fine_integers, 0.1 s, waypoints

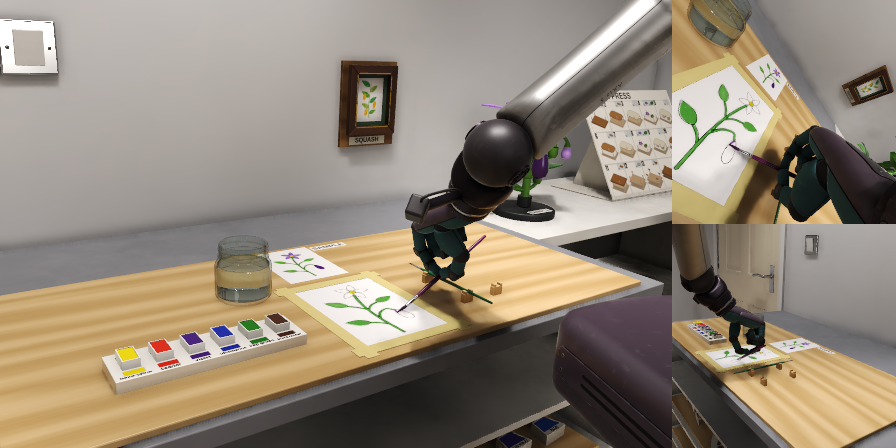R 453 151 47, 11 -26 -96, 94 34 2, 0, tips 17 37 106, 19 53 109, 7 44 65, -10 42 58, -21 40 53. Base. Camera -306 469 359, 94 -20 -28, -19 -98 4
45348,15108,4709,16694,23595,-2100,0,1747,3697,10643,1929,5255,10854,651,4418,6464,-1043,4241,5769,-2098,3992,5323,0,0,0

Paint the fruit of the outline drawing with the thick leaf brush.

44226,14652,4688,16702,23588,-2117,51,1854,3934,10419,1942,4946,10600,648,4440,6530,-1062,4257,5722,-2025,3990,5358,-89,-37,0
